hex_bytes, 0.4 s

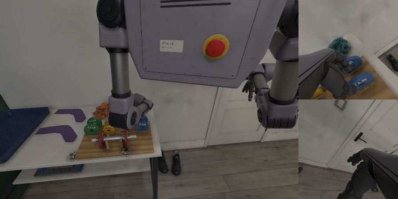R 615 443 785, 0 100 0, 31 0 95, 96, tips 15 -12 123, 26 105 124, 5 106 125, -16 106 122, -40 102 103. L -72 643 822, 0 99 -10, 9 -10 -99, 37, tips 15 -21 125, 23 -73 126, 5 -73 126, -13 -74 121, -34 -74 110. Base. Camera 1590, -1 51 86, 100 2 0

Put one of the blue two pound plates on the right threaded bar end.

8008008008008008000008008008008008008008008008008008008008008008008047D29A2800800800DA680D7297DA7ED8807E780084E7F380284780080E849800800800800
